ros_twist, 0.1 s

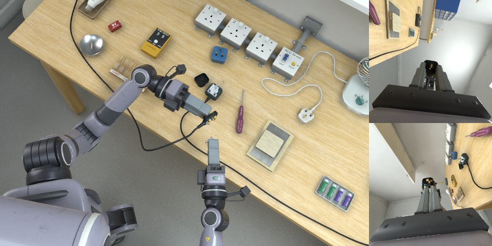R 474 242 210, 21 98 0, -1 0 -100, 5. L 472 338 221, 74 -67 -7, 5 -5 100, 27. Camera 292 -45 1248, 10 33 -94, 98 -21 4

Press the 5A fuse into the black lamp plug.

right_twist: {linear: {x: 0.000, y: 0.000, z: 0.000}, angular: {x: 0.00, y: 0.00, z: 0.00}}
right_gripper: {position: 0.000}
left_twist: {linear: {x: 0.018, y: -0.048, z: 0.001}, angular: {x: -0.18, y: -0.03, z: 0.01}}
left_gripper: {position: 0.001}
